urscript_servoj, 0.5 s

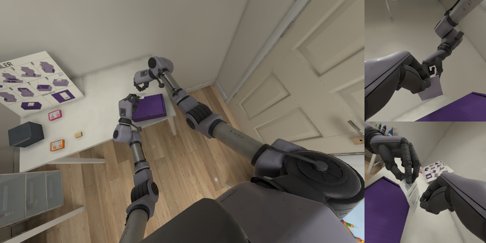R joints 49 -8 51 44 -72 -64, 690 -29 946, 14 31 -94, 39 86 34, 0, tips 15 41 124, 21 51 125, 5 49 125, -12 41 60, -27 39 54. L joints 18 -9 58 -66 43 66, 634 14 965, 61 -66 -44, -42 20 -88, 0, tips 15 -39 124, 21 -49 125, 5 -51 125, -12 -43 56, -28 -40 51. Torso joints 578. Base. Camera 204 -27 1583, 27 -16 -95, -52 -86 0
servoj([0.8484, -0.1410, 0.8929, 0.7748, -1.2489, -1.1216]) # right
rq_move(255) # right
set_thumb([0.015, 0.041, 0.124]) # right
set_index([0.021, 0.051, 0.125]) # right
set_middle([0.005, 0.049, 0.125]) # right
set_ring([-0.012, 0.041, 0.060]) # right
set_little([-0.027, 0.039, 0.054]) # right
servoj([0.3155, -0.1515, 1.0109, -1.1605, 0.7563, 1.1567]) # left
rq_move(255) # left
set_thumb([0.015, -0.039, 0.124]) # left
set_index([0.021, -0.049, 0.125]) # left
set_middle([0.005, -0.051, 0.125]) # left
set_ring([-0.012, -0.043, 0.056]) # left
set_little([-0.028, -0.040, 0.051]) # left
set_torso([0.578])
set_base([0.000, 0.000, 0.0000])

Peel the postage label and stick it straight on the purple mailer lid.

servoj([0.8510, -0.1416, 0.8883, 0.7765, -1.2457, -1.1232]) # right
rq_move(253) # right
set_thumb([0.016, 0.044, 0.123]) # right
set_index([0.021, 0.048, 0.124]) # right
set_middle([0.005, 0.048, 0.124]) # right
set_ring([-0.011, 0.042, 0.060]) # right
servoj([0.3178, -0.1499, 1.0093, -1.1595, 0.7565, 1.1564]) # left
set_thumb([0.017, -0.049, 0.120]) # left
set_index([0.020, -0.042, 0.122]) # left
set_middle([0.005, -0.050, 0.124]) # left
set_little([-0.028, -0.041, 0.051]) # left
set_base([-0.036, -0.074, 0.0842])
